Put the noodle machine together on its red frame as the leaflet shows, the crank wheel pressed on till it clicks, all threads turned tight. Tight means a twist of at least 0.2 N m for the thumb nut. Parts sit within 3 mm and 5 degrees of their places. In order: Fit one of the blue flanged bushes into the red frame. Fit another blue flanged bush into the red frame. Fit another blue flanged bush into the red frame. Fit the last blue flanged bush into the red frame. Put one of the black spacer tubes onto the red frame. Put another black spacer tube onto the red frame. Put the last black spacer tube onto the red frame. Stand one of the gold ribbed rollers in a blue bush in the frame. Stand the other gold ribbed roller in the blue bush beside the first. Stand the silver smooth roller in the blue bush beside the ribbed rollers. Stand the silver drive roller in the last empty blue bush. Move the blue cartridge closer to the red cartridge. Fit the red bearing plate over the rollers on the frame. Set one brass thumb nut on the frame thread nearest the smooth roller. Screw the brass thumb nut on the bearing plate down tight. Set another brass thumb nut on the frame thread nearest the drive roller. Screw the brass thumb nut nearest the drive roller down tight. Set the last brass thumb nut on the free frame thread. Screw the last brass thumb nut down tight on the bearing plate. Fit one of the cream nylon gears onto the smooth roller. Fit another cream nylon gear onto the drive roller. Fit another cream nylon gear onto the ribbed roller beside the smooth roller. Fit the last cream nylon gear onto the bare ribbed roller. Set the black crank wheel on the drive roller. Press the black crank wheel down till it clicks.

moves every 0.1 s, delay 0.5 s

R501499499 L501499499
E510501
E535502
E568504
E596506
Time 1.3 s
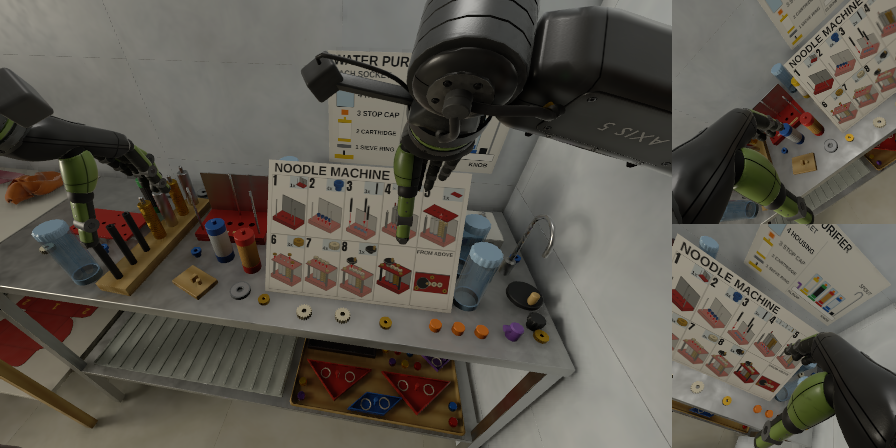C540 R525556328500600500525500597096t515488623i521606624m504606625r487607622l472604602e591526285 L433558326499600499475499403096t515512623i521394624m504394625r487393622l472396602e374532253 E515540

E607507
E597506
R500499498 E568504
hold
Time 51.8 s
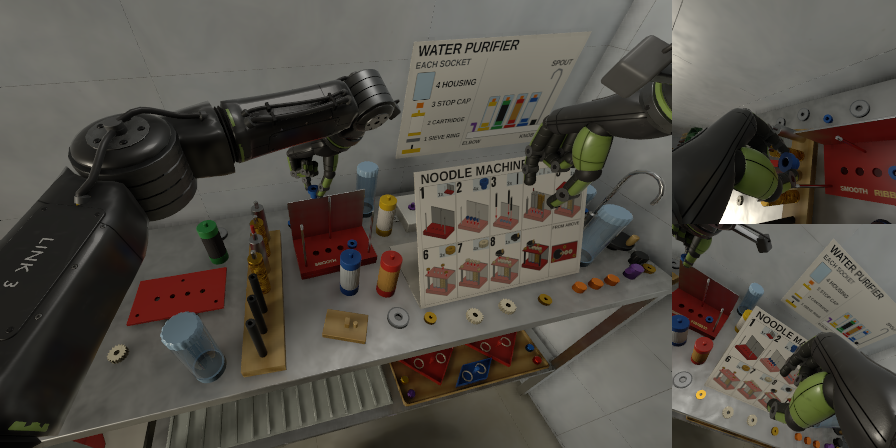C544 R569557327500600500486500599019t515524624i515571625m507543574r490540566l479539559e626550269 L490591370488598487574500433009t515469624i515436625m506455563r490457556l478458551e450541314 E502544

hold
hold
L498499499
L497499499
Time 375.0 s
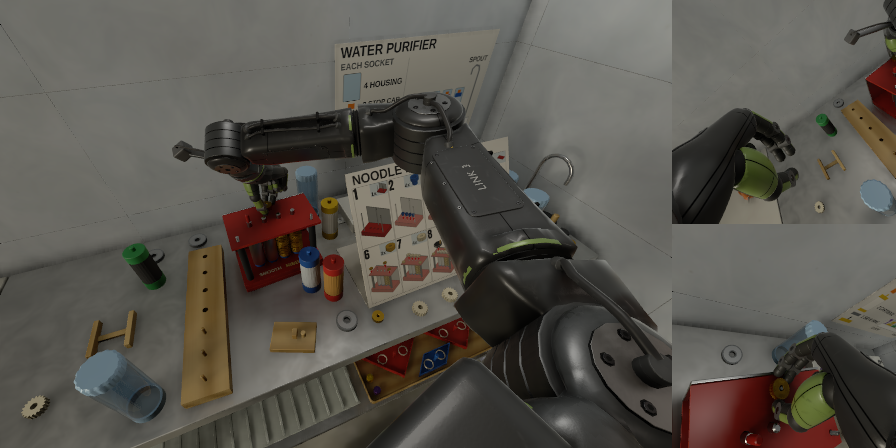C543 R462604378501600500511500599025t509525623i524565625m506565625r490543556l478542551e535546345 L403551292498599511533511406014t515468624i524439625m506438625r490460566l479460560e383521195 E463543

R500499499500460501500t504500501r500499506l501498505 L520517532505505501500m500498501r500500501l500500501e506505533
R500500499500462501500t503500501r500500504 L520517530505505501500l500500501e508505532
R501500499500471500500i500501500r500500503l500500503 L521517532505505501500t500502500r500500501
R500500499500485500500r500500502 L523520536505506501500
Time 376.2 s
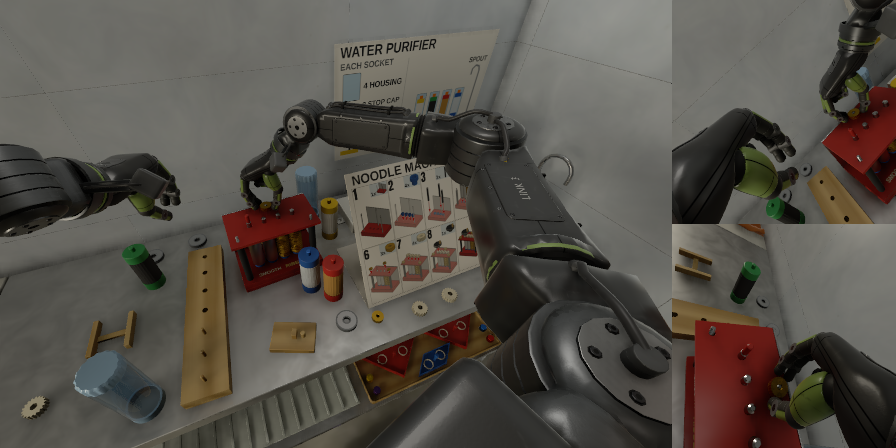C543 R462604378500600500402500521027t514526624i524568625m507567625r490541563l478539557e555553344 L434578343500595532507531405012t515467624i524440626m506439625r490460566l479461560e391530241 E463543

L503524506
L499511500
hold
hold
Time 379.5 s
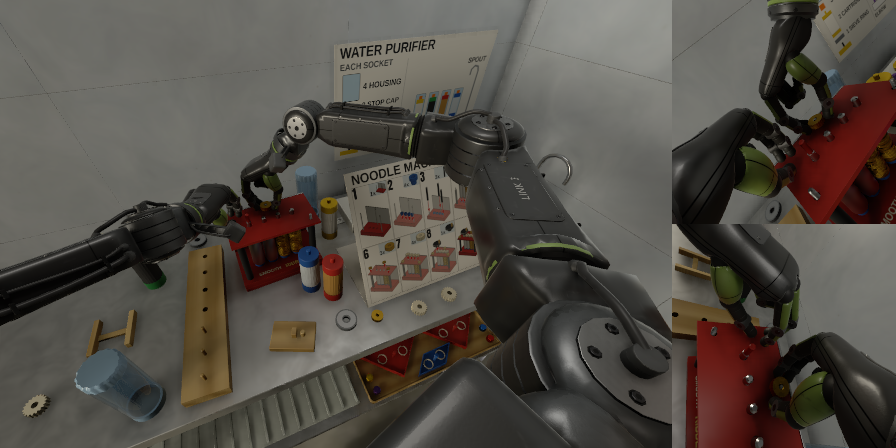C543 R462604378500600500403500522023t514527624i524564626m507565625r490541566l479539560e554553346 L446605364504590543493543410007t515462623i524440626m506439625r490460566l479461560e401555260 E463543

R502501501500517499500t503526490i497484494m499486494l501500497e503490499 Lt500518503
R502501501500520499500t504525490r500500497 Lt500519504
R502500501500522500500t505525490i497484494m499486494r500500497l501500497 Lt500520504
R503500502500522500500t507525491r500500497
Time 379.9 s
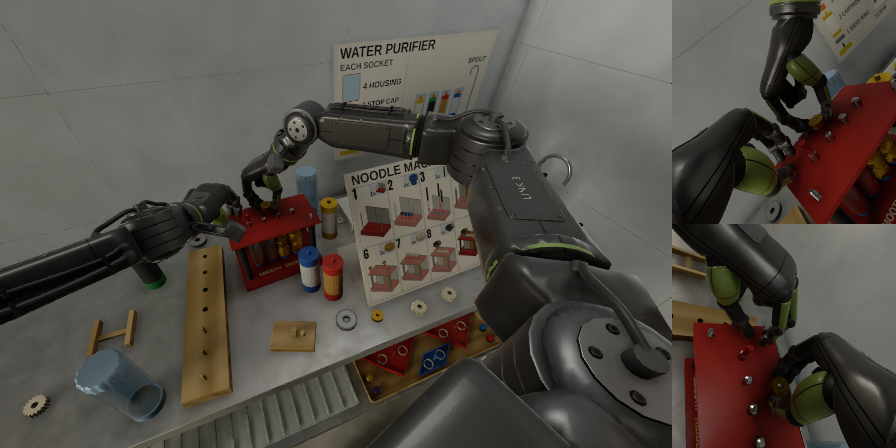C543 R462604379500600500404500527020t515529624i524564626m506564625r490541566l479539560e555553346 L446605365504590543493543410008t515462623i524440626m506439625r490460566l479461560e401555260 E463543

R503500502500522500500t509525491m499485494r500500497l500500498 Lt500521503
R503500501500522499500t510525491i496485495r500500497l500500498 Lt500521503
R503500501500522499500 Lt500522503
R503500501500522499500t513522492i496486495r500501498l500501498
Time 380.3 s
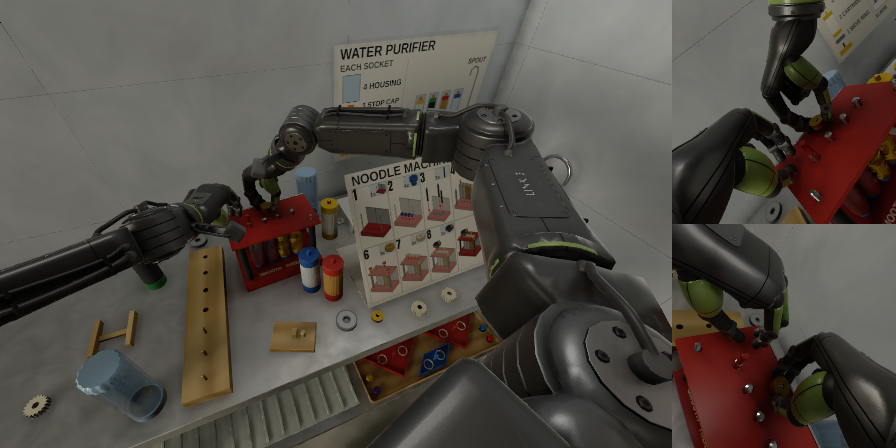C543 R462605378500600500413500550016t511532623i524562625m506563625r490541562l479539557e556550345 L446605365504590543493543410009t516463624i524440626m506439625r490460566l479461560e401556260 E463543

R502500500499523500500t513520493i496487496m499487495e487494501 Lt499523503
R502500500499523499500t514517494i496488496m500490496r499501498 Lt499523503
R502500500500522499500t515515495m500492497l500501499 Lt499523503
R501500500500522499500t515513496i496489496m500494497r499501499 Lt499524503
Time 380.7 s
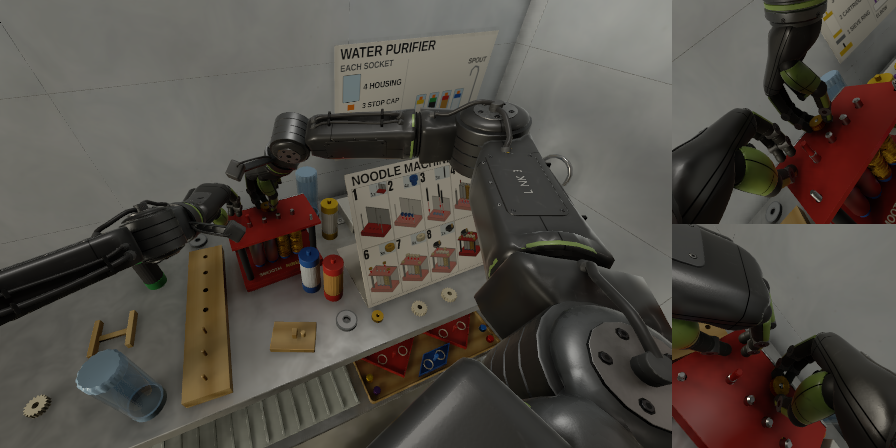C543 R462605378500600500433499574015t508533623i526561625m506563625r490540559l479539554e555549345 L446605365504590543493543410009t516464624i524440626m506439625r490460566l479461560e401556260 E463543

R501500500500522499500t515512497l500501499
R501500500500516499500t514511497i496490497m500495498r500502499 Lt499525502
Rt515512497i496489496
Rt514515496i496487496m501499500
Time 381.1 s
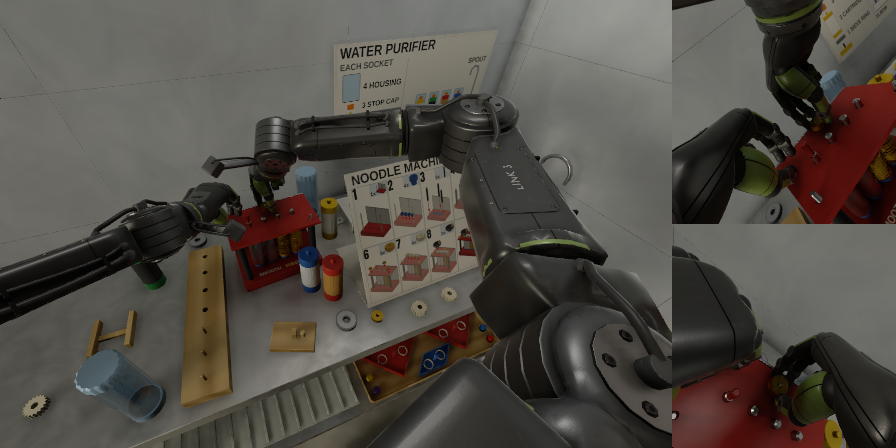C543 R463604378499600500459500591013t508533623i526562626m505560625r490541557l479540552e550547346 L446604365504590543493543410010t515464624i524440626m506439625r490460566l479461560e401555260 E463543

R498500498t514516495i496485495
Rt512514496i497488496 Lt501524503
Rt505505499i499495499
Rt500499500i501500500m499500500
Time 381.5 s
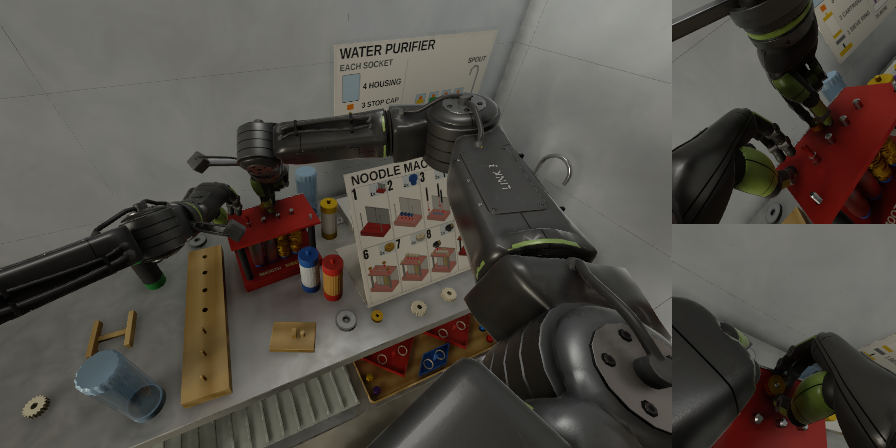C543 R463604379500600501483499599012t510532623i525562626m505557623r490543556l478542551e544546346 L446604365504590543493543410011t515465624i524440626m506439625r490460566l479461560e401555260 E463543

Rt500497500i501503500m499503500 Lt501523504
Rt501495500i501505500m499505500
Rt503493501i500506500m500511501r500498504l500499503
Rt504494501i499506500m501512502r500499503 Lt501524503
Rt503497500m501508501r500498507l501498506
Rt503499501i499505500m501502501r500500504l500499503
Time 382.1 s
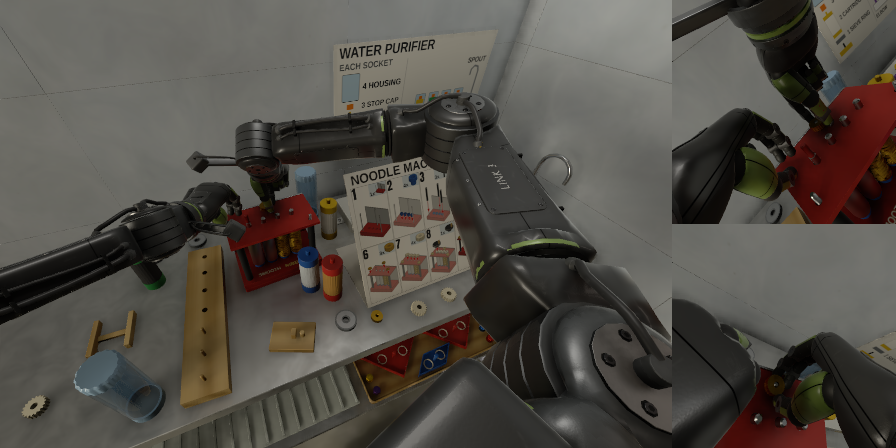C543 R463604379500600501484499599014t509531623i524563626m506557623r490543556l478542551e543546346 L446605365503590543493543410011t515466623i524440626m506439625r490460566l479461560e401555260 E463543

Rt503499500r500500504l500500503
Rr500500502l500500502
Rt503500500i501500500r500500502
Rt501500500i501502500r500499503l501499502
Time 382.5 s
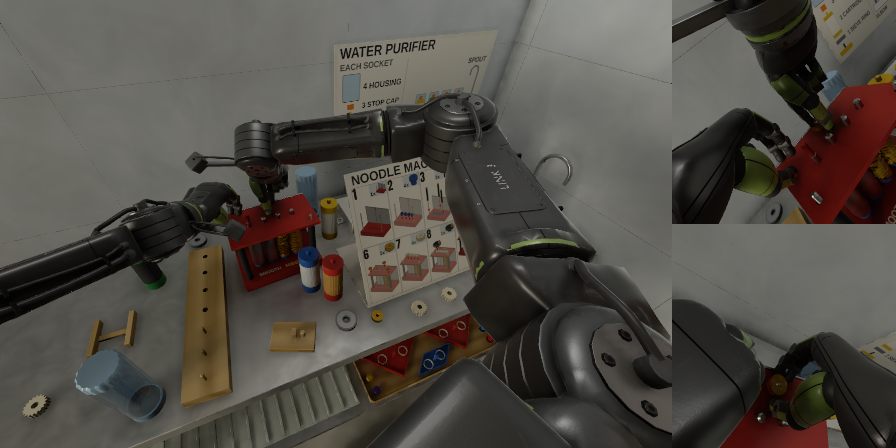C543 R463604378500600500483500599028t512525624i524567625m506569625r490542559l478540554e543546346 L446604365504590543493543410010t515465624i524440626m506439625r490460566l479461560e401555260 E463543

Rt500507499i500498500m500497499r500499501l501500501 Lt501524502
Rt500513497i499494499m500494498r500500498l501501498
Rt501518495i499491498m499492497r500500497l501500497
R500501500t499495501i500499500m500503501r500500501l500500501
Rt499492502l500500502
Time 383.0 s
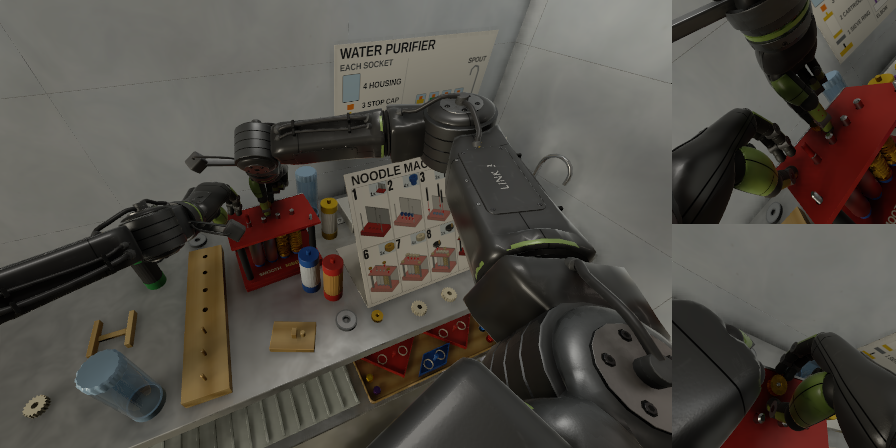C543 R463604378500600500483500599031t516524624i523571625m507569625r490541564l478539558e543546346 L446604365504590543493543410010t515465624i524440626m506439625r490460566l479461560e401555260 E463543

Rt499491502i501503501m500506502l500500502 Lt500524503
Rt499493501l500500501
hold
R499501499500498500500t500495501
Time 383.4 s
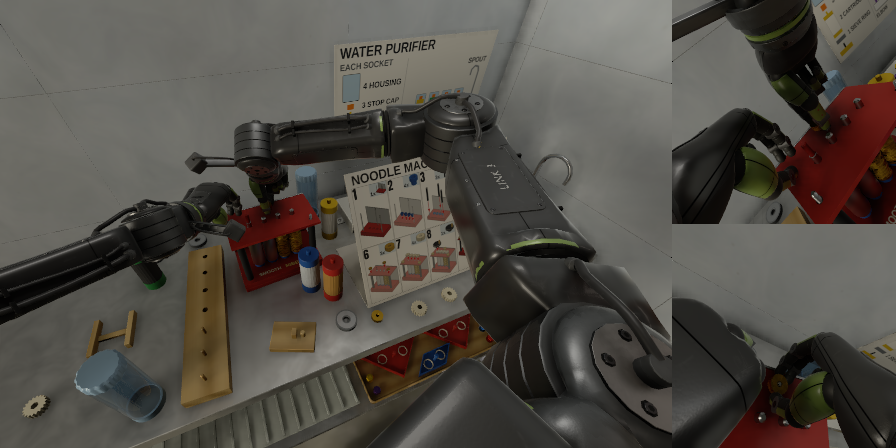C543 R463605378500600500483500599018t516532623i523566624m506563623r490541563l479539557e543546346 L446605365504590543493543410011t516465623i524440626m506439625r490460566l479461560e401555260 E463543

R499501500500495500500
R499500500500486500500 Lt500523504
R499501500499469500500t500498500e522501499
R500501500500457500500
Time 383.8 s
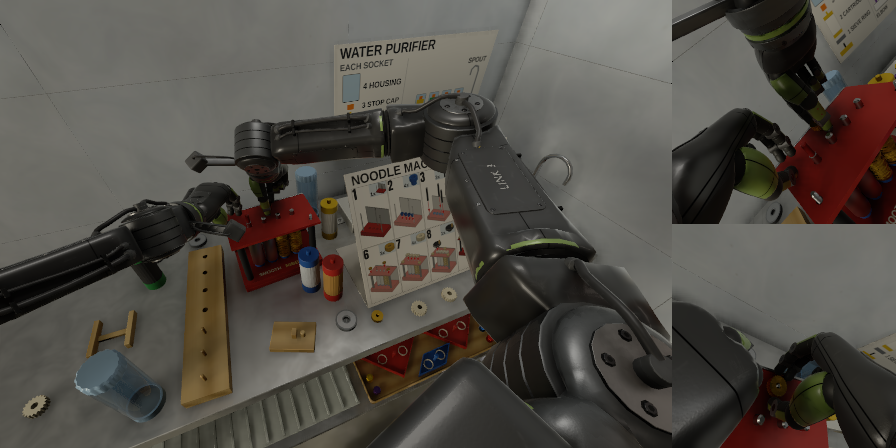C543 R463604378500600500483500599030t515525624i524569625m506569625r490541566l479539559e543546346 L446605365504590543493543410011t516466623i524440626m506439625r490460566l479461560e401555260 E463543

R501501500500455500500t499500500e526502497
R500501499500458500500t499502500i500499500
R499501499500460501500m501500500e510506499
R499501500500461501500t499502500
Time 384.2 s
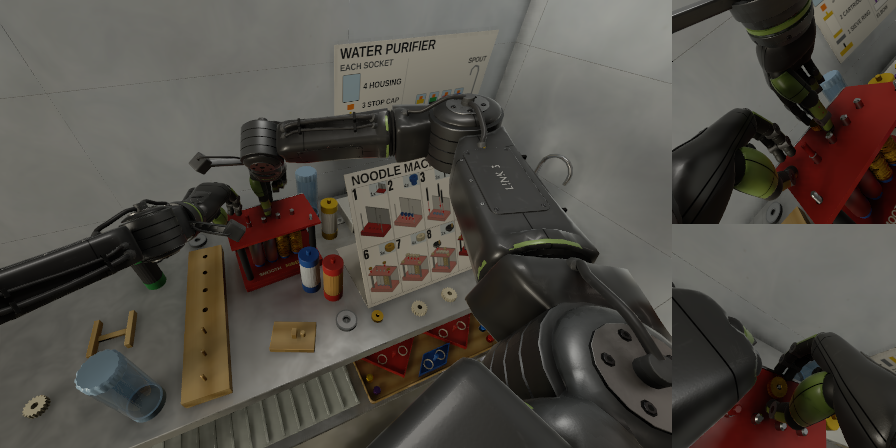C543 R462604379500600500468500595032t515522625i524569625m506569625r490541566l478539559e545547346 L446605365504590543493543410011t516465624i524440626m506439625r490460566l479461560e401555260 E463543

R499501501500466501500
R499501500500479501500t499501499
R500501500t499501499 Lt500524502
hold
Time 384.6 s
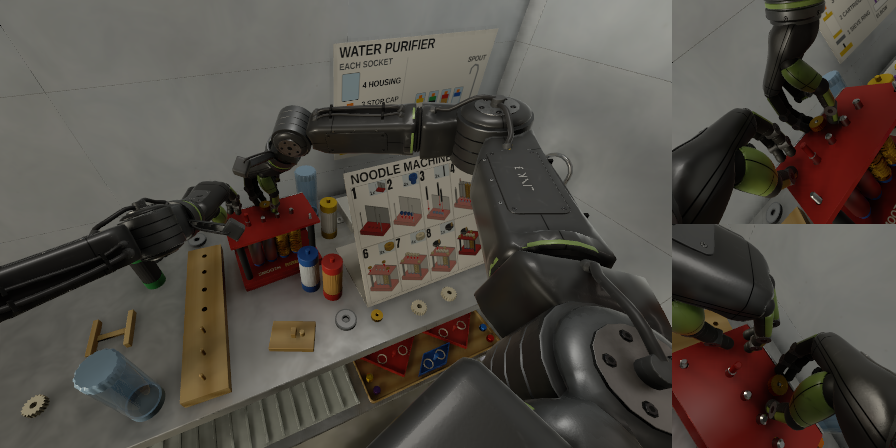C543 R462604378501600500418501558031t515523625i524569625m506569625r490541566l478539559e554547345 L446604365503590543493543410010t515465624i524440626m506439625r490460566l479461560e401555260 E463543

R500501500t499501500m499500500
Rt500504500i500495500m499495500
R500501500500501500500
R500502499500502499500t500504500i500495500m500495500
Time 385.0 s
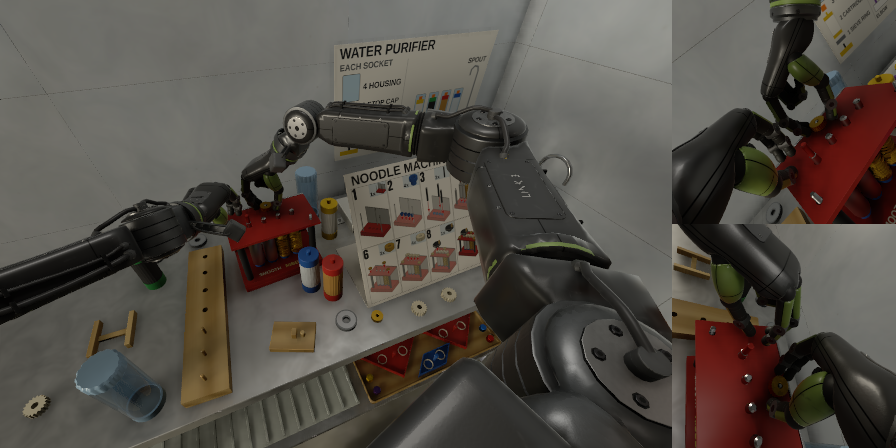C543 R462604379500600500402500522030t516524624i524568625m507569625r490541566l478539559e554551345 L446604365504590543493543410010t515465624i524440626m506439625r490460566l479461560e401555260 E463543

R500502499500503499500t500504500i499500500m500495500
R500502499500503500500t500504500
R500502499500505500500t501500500i500499500m500499500
R500502499500508500500t502514496i499491498m500494497r500500499l500500499
R500502499500513500500t504527490i498484495m499487494r500500497l501500497 Lt500523504
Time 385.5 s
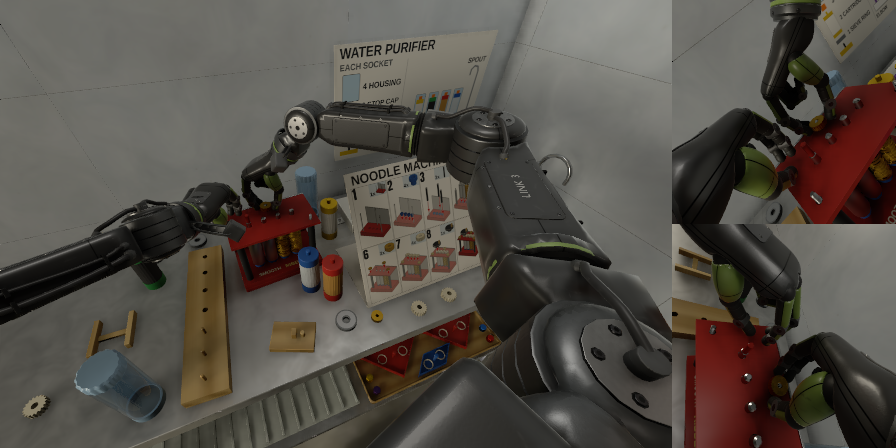C543 R462604379499600500402499522024t515527624i524565625m506566625r490541566l478539559e554552345 L446605365504590543493543410011t515466623i524440626m506439625r490460566l479461560e401555260 E463543

R501502500500519500500t505535485i497481493m499483492e502489499
R501501500500521500500m499485492r500500497l501501497
R501501500500522499500i497481493m500485493r500500497
R502501501500522499500l500500498 L500514499
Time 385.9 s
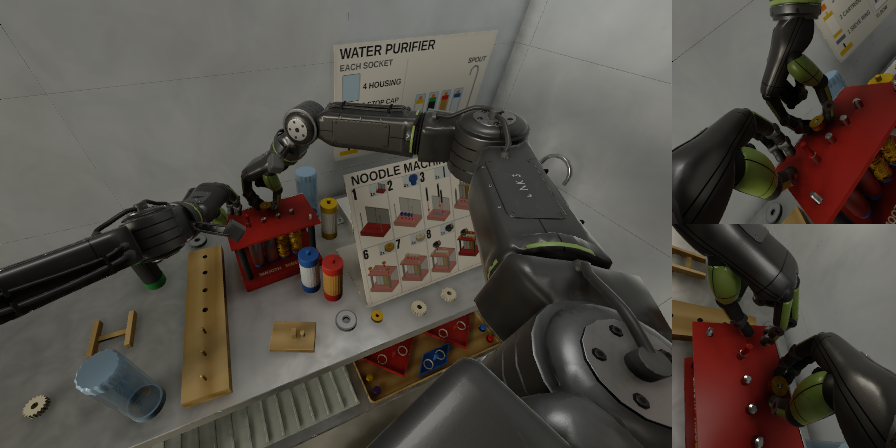C543 R462604379500600500404500527022t514528624i524565626m506563626r490541566l478539559e555551345 L446605365504590543493543410011t515466623i524440626m506439625r490460566l479461560e401555260 E463543

R502501501500522500500t510532486i496482493r500500497l500500498
R502501500500522500500t511524491i496487495m500488494l500500498 Lt500524502
R502501500500522499500t512521493i496489496m499489495r500501497l500501498
R501500500500522499500t512516495i497491497m499491496r500501497l500501498
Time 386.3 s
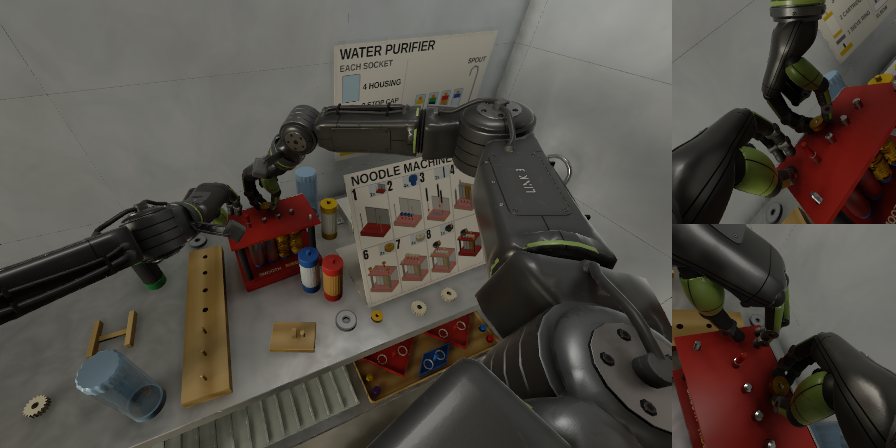C543 R462605379499600500413499548015t511531623i524562625m505561624r490541563l479540556e555548345 L446605365504590543493543410010t515465624i524440626m506439625r490460566l479461560e401556260 E463543

R501500499499522499500t513517495m499490496l500501498
R500500498499522499500t513519494i497489497r500501498e483496501
R500501498500522499500t514520493i497488496l500501499
R500501498500522499500t516520493i497487496r499502499
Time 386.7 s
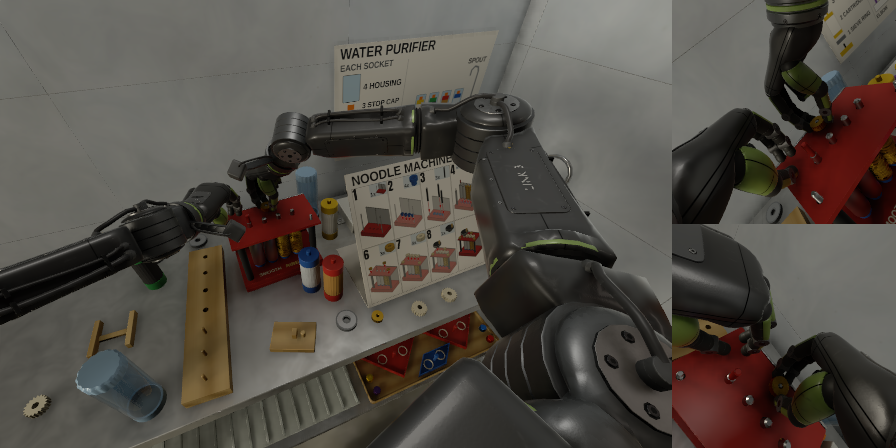C543 R462605379499600500432499573014t509532623i525561625m507561625r490540559l479540554e554546345 L446605365504590543493543410010t516465624i524440626m506439625r490460566l479461560e401555260 E463543

R499501497500520500500m499495498
R497500497499512500500t515517494i498488496m499497499
Rt515515495m500499500
Rt515513496i497489497m500502501
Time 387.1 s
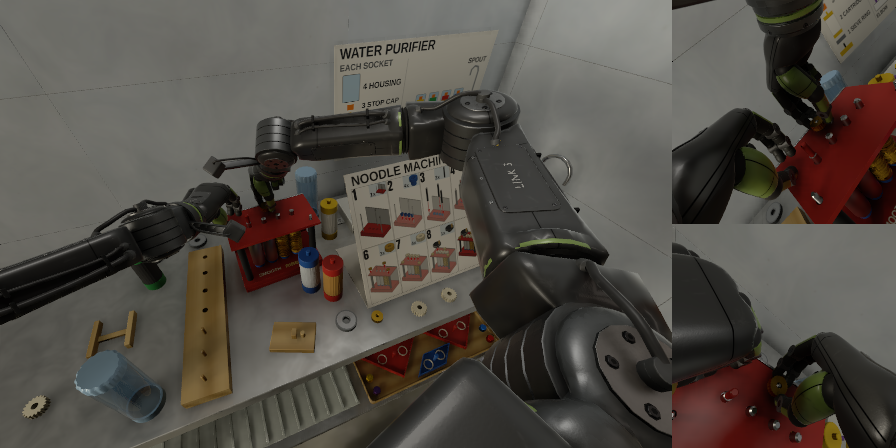C543 R462605378500600500458500591013t508533623i525562625m506559624r490542556l478541551e549545345 L446605365504590543493543410011t516466623i524440626m506439625r490460566l479461560e401555260 E463543

Rt514511497i497490497m500503502 Lt501522503
Rt510507498i498493498m500502501
R496501498t503502500i500498500m500499500
Rt500499500i501501500m500499499
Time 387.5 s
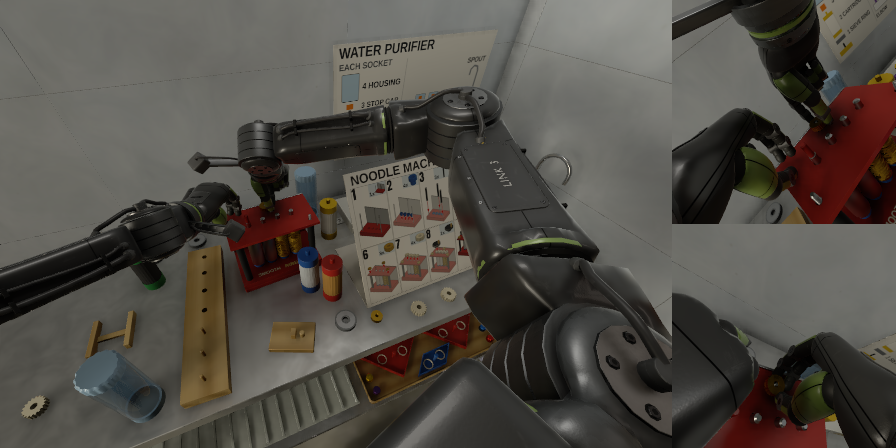C543 R463604379499600501483499599008t509535622i524562625m505554622r490543556l478542551e543544345 L445605365503590543493543410011t515466623i524440626m506439625r490460566l479461560e401555260 E463543

Rt501497500i501504500m500502499
Rt502495500i500506500m500507500
Rt506492501i500509500m501512501r500499502l500499501 Lt501522504
Rt508492501i499509500m501513502r500498506l501498505
Rt508493502i500508501m501507502r500498504l500498504
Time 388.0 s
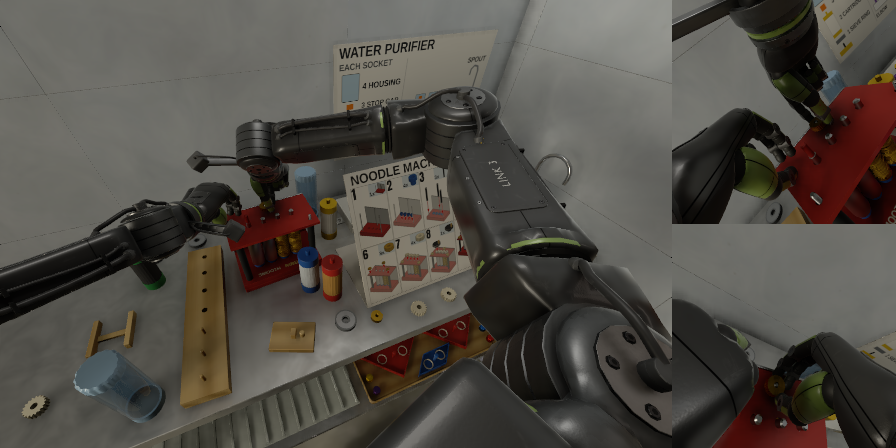C543 R463604379500600500484500599010t508534623i524562625m505555623r490543556l478542551e543544345 L445605365503590543493543410011t515466623i524440626m506439625r490460566l479461560e401555260 E463543

Rt506494501i500508501m500502501r500499506l501498506
Rt504496501r500499505 Lt500523503
Rt500504500i500501501r500499505l501500504
Rt500514498i499493499m500496499r500500501l501500500 Lt499523502
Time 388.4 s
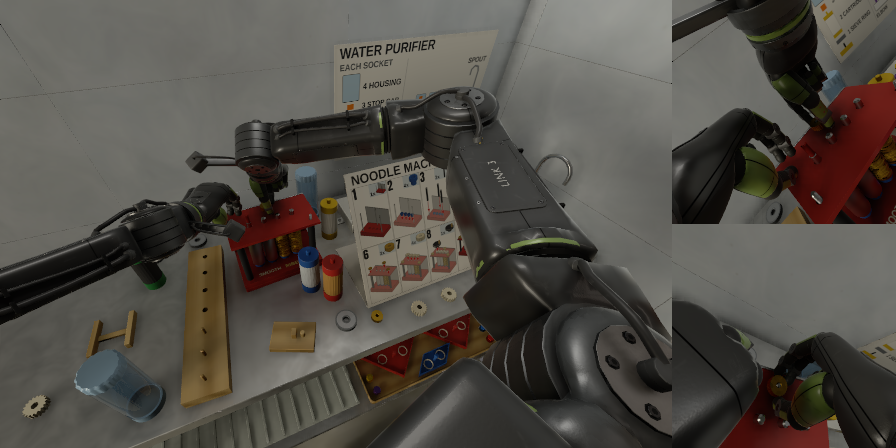C543 R463605378500600500484500599023t511528623i524566624m506565624r490542557l478541551e543544346 L446605365504590543493543410010t516465624i524440626m506439625r490460566l479461560e401555260 E463543

Rt500525493i499487497m500491496r500500497l500501498
R500500500501499499500t501528490i499486496m500488495r500500497l501500497
R499500500501496499500t499494501i500497500m500504502r500500502l500500502e501495499 Lt499523503
R498499501500488500500t499492501i500496500m500508503r500500502l500500502
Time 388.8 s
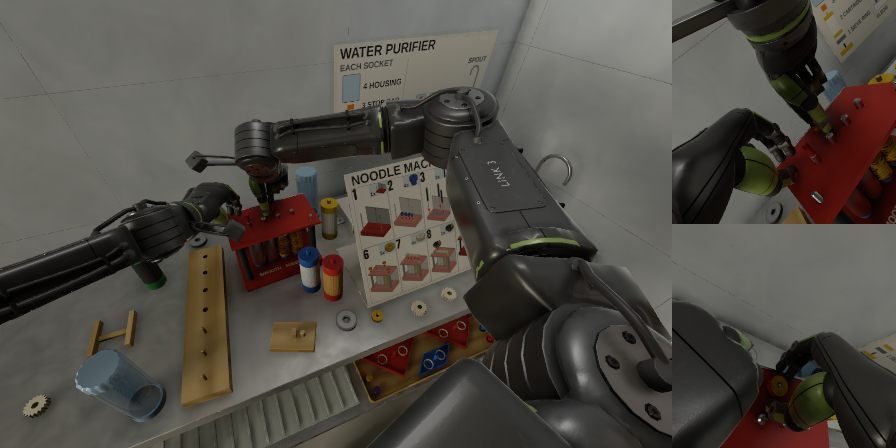C543 R463604379500600500484500599035t517522624i524574625m506569625r490540564l479539558e542544346 L446604365504590543493543410010t516465624i524440626m506439625r490460566l479461560e401555260 E463543

R498499501499472500500t498491501i500496500m500509503r500500502l500500502
R500500500499458500500i500496500m500503501r500500501l500500501 Lt499524503
R501500499500455501500t499496501e528503498
R500500498500458501500t500501500
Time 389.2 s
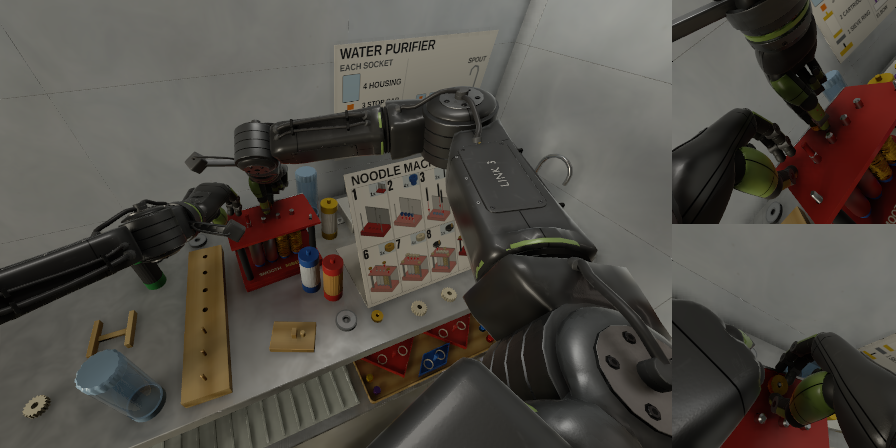C543 R463604378500600500482500598021t516531623i524572625m506561622r490540563l479539556e542544346 L446605365504590543493543410010t516465623i524440626m506439625r490460566l479461560e401555260 E463543

R497501497500459501500t500503500i501493499
R496501495499460500500i501491498
R496501493499463500500t500503500i501489498
R496501490499475501500i503488498 Lt501521503
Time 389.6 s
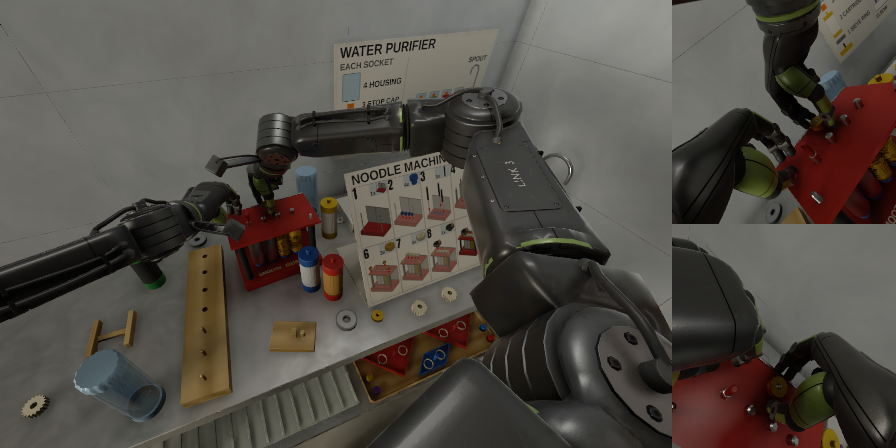C543 R462604379501600500442501581034t514522624i523572626m506569625r490540566l479539559e550544345 L446604365504590543493543410011t515465624i524440626m506439625r490460566l479461560e401555260 E463543

R497501488498488501500t500501500i504487497
Ri505486497 Lt501520503
Rt498501500i505485497
R496501486t498505500i505491498m500495500
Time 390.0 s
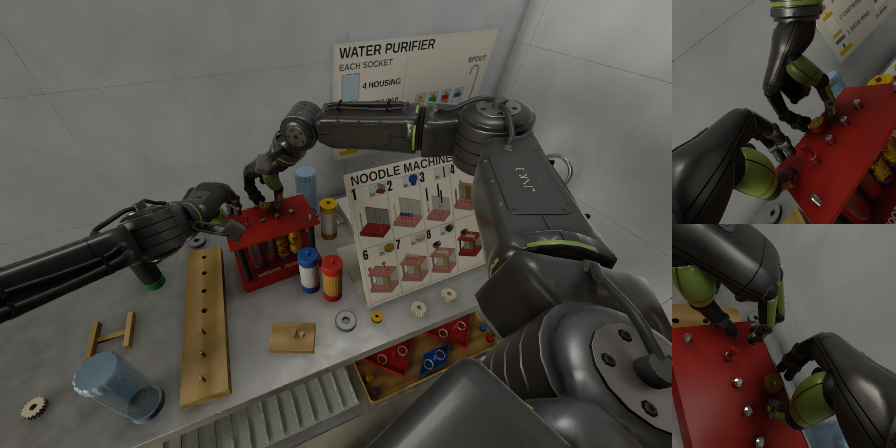C543 R463604380501600501407500537033t515524624i521575626m506569625r490540566l478539559e555547344 L446604364504590543493543410012t514467624i524440626m506439625r490460566l479461560e401555259 E463543

R495501481498497500500i504495499e499498500 Lt501519503
R493502476498498500500i504497499m500494500e499497500
R492502476497498501500t500505500i504497499m500494500
R492502479497498501500t502505500i506498499 Lt502518503
R494502482497500501500t502500499i506503499m501499499
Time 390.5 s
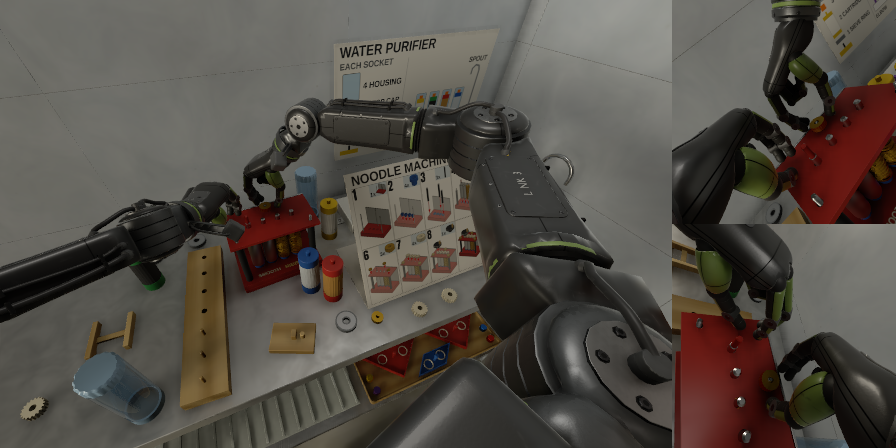C544 R463604381500600502403500525032t517525624i520574626m506569625r490540566l478539559e554550344 L446604364504590543493543410012t515467624i524440626m506439625r490460566l479461560e401555258 E463543

R496502488498503500500t503509498i503499500m500496498r500500499l501500499 Lt502518503
R498502493498510500500t504522493i500494499m500487494r500500497l501500497
R500501498499516500500t505534486i499484497m499481491
R501501498499520500500t505534485i499486497m499479490r500500497l501500497
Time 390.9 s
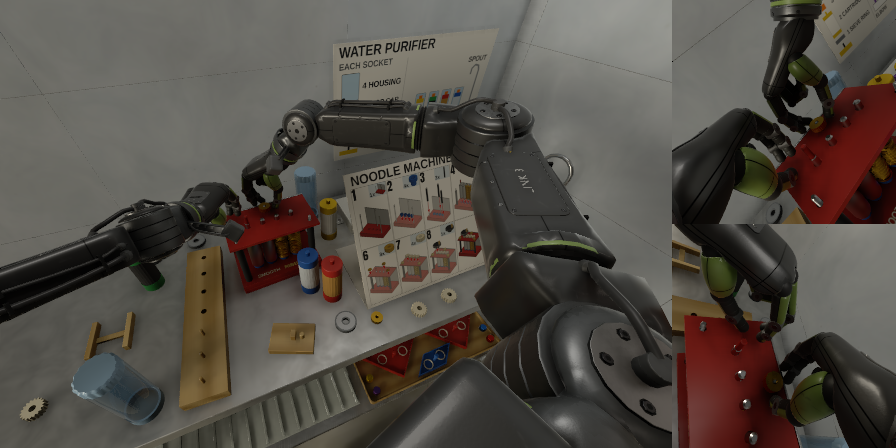C544 R462604379501600503404500527027t513529624i517579626m506563626r490540566l478539559e554548343 L446604363503590543493543410012t514467624i524440626m506439625r490460566l479461560e400555258 E463543

R501501499499522500500i499491498m499476489r500500497l500500498
R502501501500522499500t499524489i500496499m499473487l500500498e494492500
R504501500500522499500t499513493i500497499m499477490r500500497l500500498 Lt499521503
R505501499499522499500t499511495i500495499m497478491l501501498 Lt498521503
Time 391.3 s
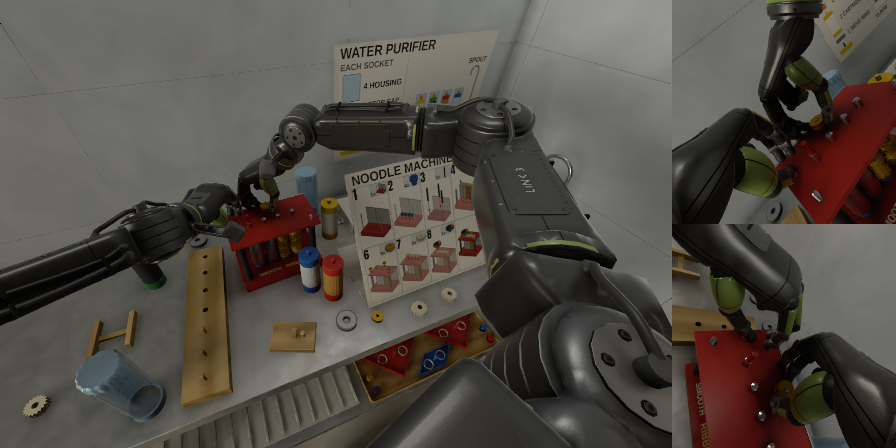C543 R461604376500600501406500534025t513531624i523576625m506564626r490540565l479539558e555547345 L446605364504590543493543410009t516464624i524440626m506439625r490460566l479461560e401556259 E463543

R506500497499522499500t500508497r500501497l500501498 Lt497522503
R506501497499522499500t499504499i499495500m494479492l500501498 Lt497521503
R506502498499522499500t496474509i500494501m495497498r500500507l500499507e486496501 Lt497521503
R506503498499520499500t496474509i500494501m495496497e488494500 Lt497521503
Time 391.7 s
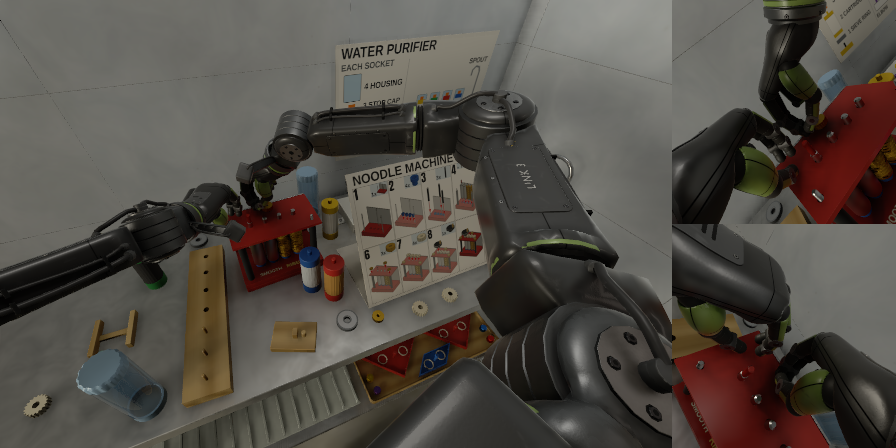C543 R461604376499600501420499561000t521555616i522564623m508562625r490540561l479539555e555545345 L446605365504590543493543410010t517464624i524440626m506439625r490460566l479461560e402555260 E463543

Rt496474509i500496501m496494496l500499506e492497500
Rt495478506m497490495 Lt496521503
R508503502500502498500t498493501m496487495
Rt500501500m496485494
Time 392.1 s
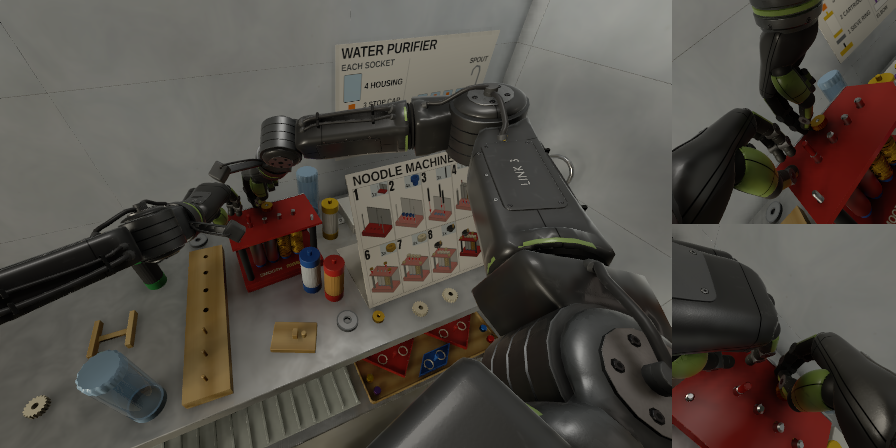C543 R461604375499600501442499582000t519559615i524565624m511564628r490541558l479540552e551543345 L446605364504590543493543410010t517465624i524440626m506439625r490460566l479461560e402555259 E463543

Rm497483494
Rm498481493
R502499500500500500500m498480493 L502499500500500500500t496522503
Rm498479492
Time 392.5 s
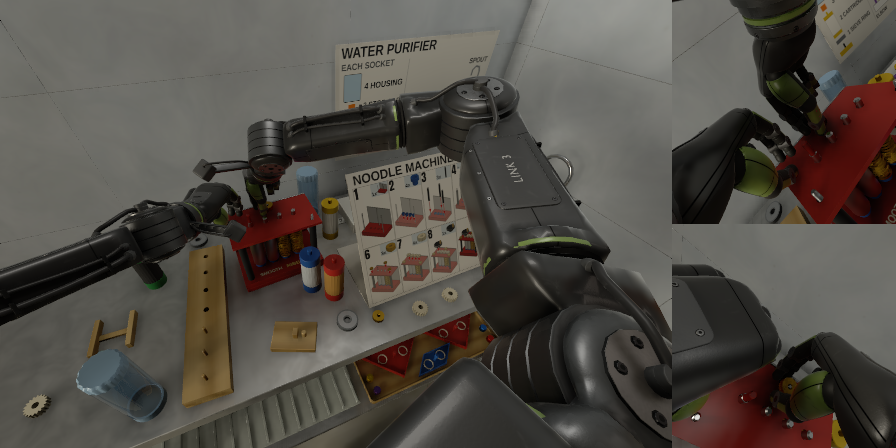C543 R461604375498600500456499590018t515532625i524560625m508570628r490540566l479539560e548541345 L447605365504590543493543410010t516464623i524440626m506439625r490460566l479461560e402555260 E463543

Rm499480492
R506499498m500481491 Lt498513502
Rm500481491 L501505497t498512502
Rt500493500i500507500m500488492 Lt498511501
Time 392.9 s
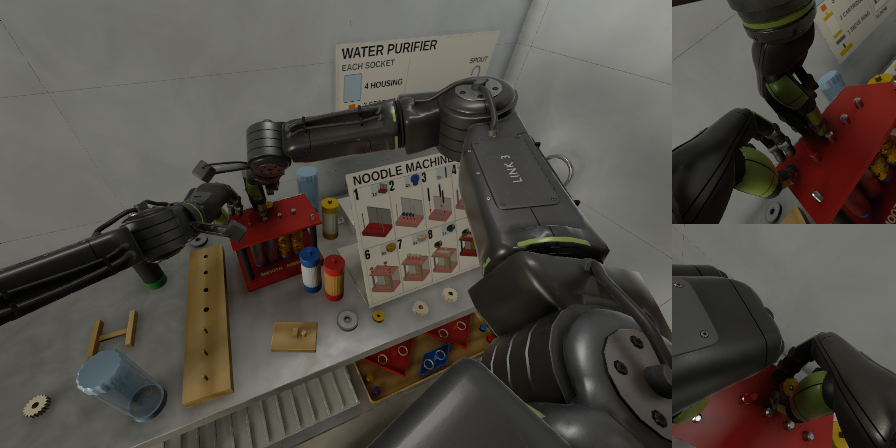C543 R460604375499600501456499590017t515533625i524560626m506569627r490540566l479539560e548541345 L447605364504590543493543410010t516464623i524440626m506439625r490460566l479461560e402555260 E463543

Rt500491500i500509500m500491492 Lt498510501
Ri500508500m500492493 Lt499509501
Rm500492494 Lt499508501
Rt500497500 Lt500507500
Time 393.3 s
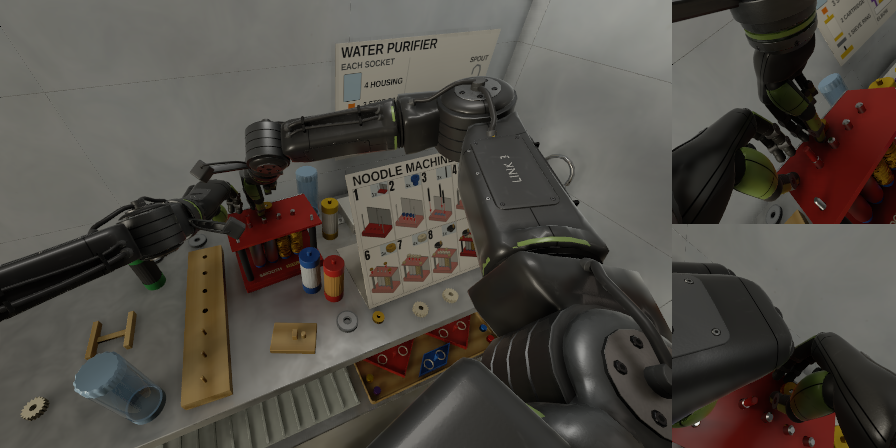C544 R459604374498600501454498589015t515533625i524560626m505564626r490540566l479539560e548541344 L447603364505590543493544410018t514472626i524440626m506439625r490460566l479461560e402555258 E463543

Rt500496500m500492495 Lt500507500
Rt500495500 Lt500506500
Rm499492496 Lt500505501
Rt499494501m499493497
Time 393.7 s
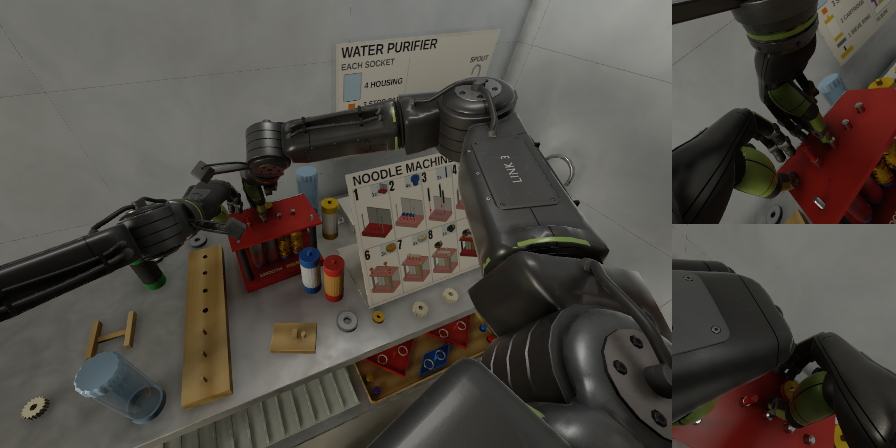C544 R459604374498600501454499589026t515526624i524568626m505567625r490540566l479539560e548541344 L447603364505590543493544410017t514471626i524440626m506439625r490460566l479461560e402555258 E463543

R504498500t499493501 Lt501504501
R506498501m499494497 Lt501503501
R508499503t499493501m499494498
R511500505500500499500t498492501m499494498 Lt501503501
R513501507500497498500m499494499 Lt501502500
R510501506500491498500t499499500m499495499
R506501503499480499500t500501500m500497499 Lt501502500
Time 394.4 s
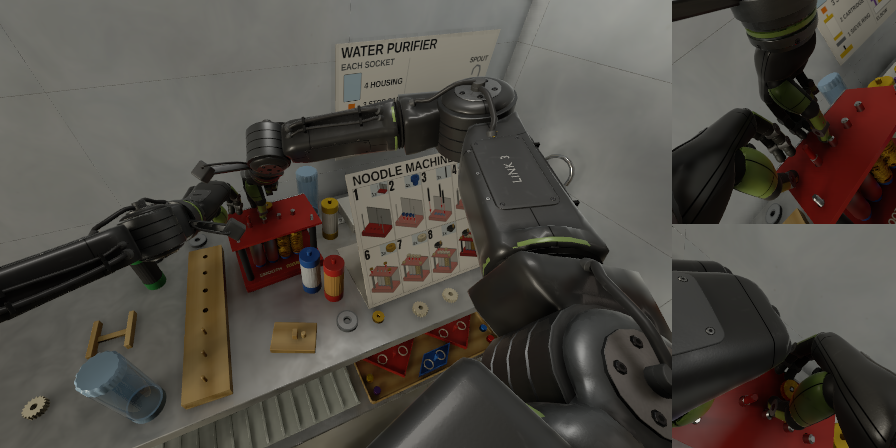C544 R460604374498600500455499589028t516526624i524570626m506567624r490540566l479539560e548541344 L447604364504590543493543410015t514470625i524440626m506439625r490460566l479461560e402555259 E463543

R502501501500470499500t500503500m500503501 Lt501502501
R501501499500466500500m501506502e512505499
R500501498500468500500t500502500m501506502 Lt501502501
R500501499500480500500t499502500
